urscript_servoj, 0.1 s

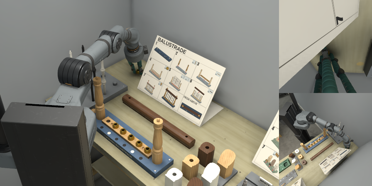R joints 4 12 88 33 -9 45 74, 805 -178 882, 35 -8 -94, -91 22 -35, 28. Torso joints 894. Base. Camera -885 -385 2083, 78 9 -63, 11 -99 -1
servoj([0.0758, 0.2115, 1.5333, 0.5700, -0.1641, 0.7886, 1.2842])
rq_move(199)
set_torso([0.894])
set_base([0.000, 0.000, 0.0000])

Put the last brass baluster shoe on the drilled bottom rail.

servoj([0.0518, 0.2426, 1.4851, 0.6258, -0.1572, 0.7788, 1.2769])
rq_move(211)
